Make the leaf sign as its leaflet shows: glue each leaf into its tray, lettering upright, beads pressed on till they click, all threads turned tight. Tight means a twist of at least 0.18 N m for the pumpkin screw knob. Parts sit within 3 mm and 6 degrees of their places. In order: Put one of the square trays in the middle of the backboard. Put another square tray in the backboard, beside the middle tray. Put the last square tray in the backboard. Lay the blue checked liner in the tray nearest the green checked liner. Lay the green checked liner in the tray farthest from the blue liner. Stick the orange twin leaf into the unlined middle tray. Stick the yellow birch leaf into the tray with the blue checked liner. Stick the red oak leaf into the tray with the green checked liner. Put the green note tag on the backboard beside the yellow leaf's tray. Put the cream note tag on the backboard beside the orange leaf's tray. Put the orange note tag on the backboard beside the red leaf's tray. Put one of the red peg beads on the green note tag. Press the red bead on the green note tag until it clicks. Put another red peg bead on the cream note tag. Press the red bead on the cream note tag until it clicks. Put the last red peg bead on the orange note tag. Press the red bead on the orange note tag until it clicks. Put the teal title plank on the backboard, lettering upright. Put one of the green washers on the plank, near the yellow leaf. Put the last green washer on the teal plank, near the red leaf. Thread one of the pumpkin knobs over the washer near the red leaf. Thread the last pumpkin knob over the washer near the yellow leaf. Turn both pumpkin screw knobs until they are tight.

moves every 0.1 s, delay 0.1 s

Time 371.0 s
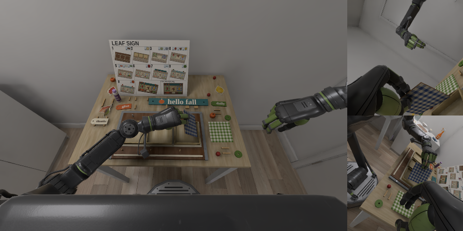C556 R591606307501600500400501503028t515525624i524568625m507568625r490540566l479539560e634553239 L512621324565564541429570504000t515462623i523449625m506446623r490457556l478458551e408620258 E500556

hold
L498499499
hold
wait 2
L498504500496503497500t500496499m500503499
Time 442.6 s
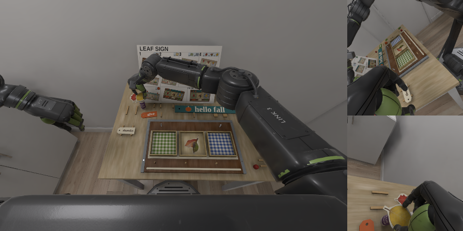C556 R457625367499600497414501552026t515515624i515568625m507545564r490543556l478541552e542566315 L412605307500600500400500500019t515477624i515430625m506456575r490460566l479461560e367548240 E500556

R501506499
R501503499
R501501498
R502499498
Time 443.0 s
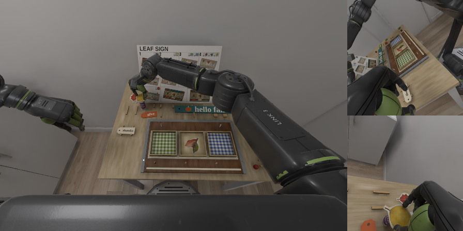C556 R457627367498600495414501552026t515515624i515567625m507545564r490543556l478541552e540568314 L412605307500600500400500500019t515477624i515430625m506456575r490460566l479461560e367548240 E500556

R503496498
R505495496
R508497494
R509500495
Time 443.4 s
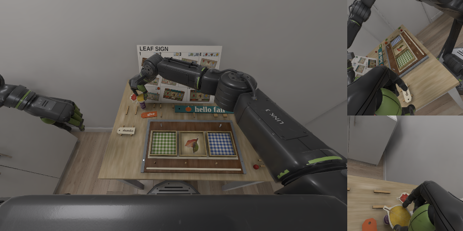C556 R459626365499600495414501552026t515515624i515567625m507545564r490543556l478541552e544567315 L412605307500600500400500500019t515477624i515430625m506456575r490460566l479461560e367548240 E500556

R505502497
R502503498
hold
R500499499
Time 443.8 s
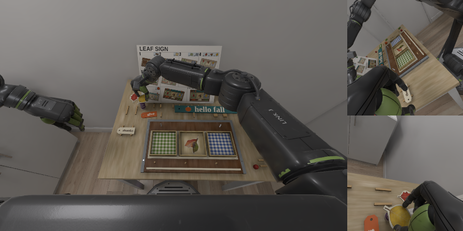C556 R460627365498600495414501552026t515515624i515567625m507545564r490543556l478541552e545568315 L412605307500600500400500500019t515477624i515430625m506456575r490460566l479461560e367548240 E500556

R497496501499500500500
R492495504
R488496507
R488500505
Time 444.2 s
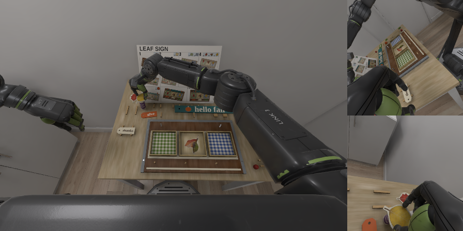C556 R456626367498600494414502552026t515515624i515567625m507545564r490543556l478541552e539568314 L412605307500600500400500500019t515477624i515430625m506456575r490460566l479461560e367548240 E500556

R494503502
R499503500
hold
hold
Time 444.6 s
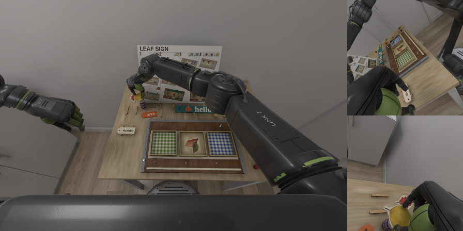C556 R454627368498600494414502552026t515515624i515567625m507545564r490543556l478541552e535568313 L412605307500600500400500500019t515477624i515430625m506456575r490460566l479461560e367548240 E500556

hold
hold
R501496499
R503491498
R511489493501498500500
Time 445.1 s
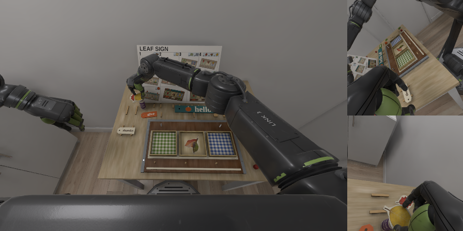C556 R454626368498600494414502552026t515515624i515567625m507545564r490543556l478541552e536568313 L412605307500600500400500500019t515477624i515430625m506456575r490460566l479461560e367548240 E500556

R522491487501497500500
R534494480500495501500e548495507
R543497475499494501500e555496504
R546499472499493500500
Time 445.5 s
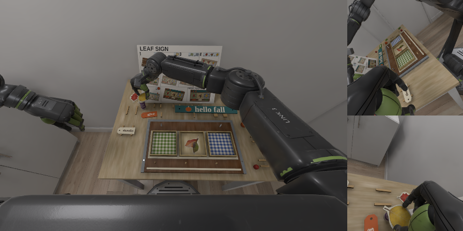C556 R466623362498600495412501547026t515515624i515567625m507545564r490543556l478541552e557566316 L412605307500600500400500500019t515477624i515430625m506456575r490460566l479461560e367548240 E500556

R545499472500493500500
R545499472499493500500
R545499472499493499500
R546500472499493499500
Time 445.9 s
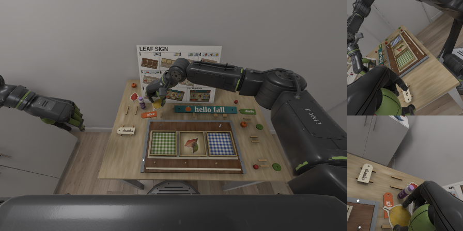C556 R485623350499600495407501538026t515515624i515567625m507545564r490543556l478541552e579566312 L412605307500600500400500500019t515477624i515430625m506456575r490460566l479461560e367548240 E500556

R546500472499493500500e543499483
R546499473499493500500e542497480
R546499473499493500500e541497477
R545500473499493500500
